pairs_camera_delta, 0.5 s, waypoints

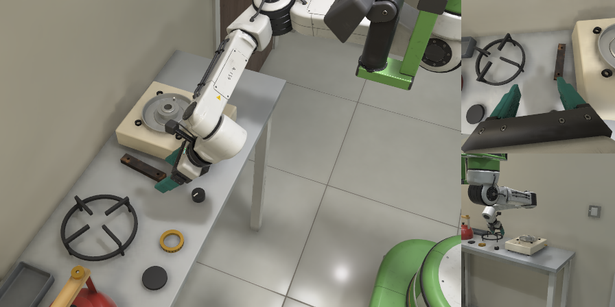R -154 49 1249, -64 37 67, 22 -75 62, 74. Base. Camera 1109, 1 -64 -77

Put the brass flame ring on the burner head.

position x=+13 y=+97 z=-48 rotation rx=+0.2 ry=-18.0 rz=-21.7 | base forward=+0 left=+0 turn_left=+0.0
